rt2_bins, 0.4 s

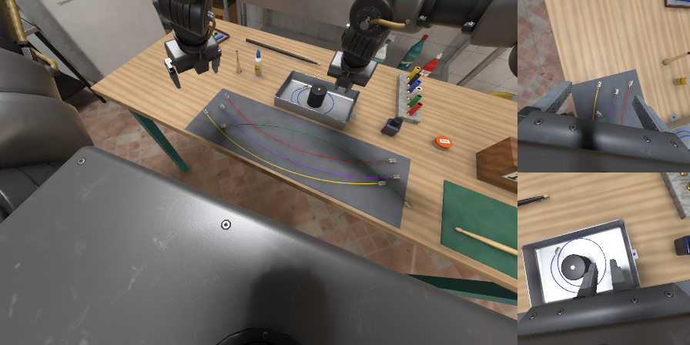R 682 -38 106, 46 -6 -89, -12 -99 1, 22. L 482 373 166, 25 39 -88, 84 -54 0, 110. Base. Camera 108 24 486, 42 17 -89, 38 -92 0

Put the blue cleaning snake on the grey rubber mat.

0 141 127 81 128 134 127 207 128 128 128 128 128 128 0 128 128 128
